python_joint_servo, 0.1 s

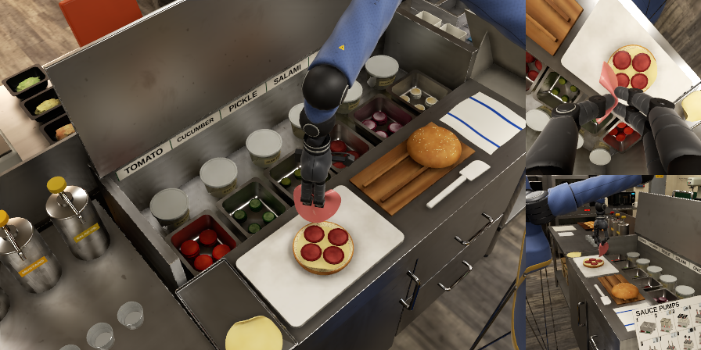R joints 110 29 -112 119 -71 9 79, 650 -83 284, 1 0 -100, -16 99 0, 0, tips 0 -9 174, 15 11 177, -15 10 177. Torso joints 788. Base. Camera 379 702 1369, 30 -57 -77, -92 -39 -7
arm.servo_j([1.922, 0.507, -1.961, 2.075, -1.243, 0.151, 1.371])
arm.gripper.move(0.000)
arm.move_thumb(0.000, -0.009, 0.174)
arm.move_index(0.015, 0.011, 0.177)
arm.move_middle(-0.015, 0.010, 0.177)
torso.move(0.788)
base.move(0.000, 0.000, 0.000)

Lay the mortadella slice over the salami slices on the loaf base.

arm.servo_j([1.924, 0.555, -1.966, 2.129, -1.254, 0.143, 1.381])
arm.move_thumb(0.000, -0.005, 0.173)
arm.move_index(0.015, 0.007, 0.175)
arm.move_middle(-0.015, 0.006, 0.176)
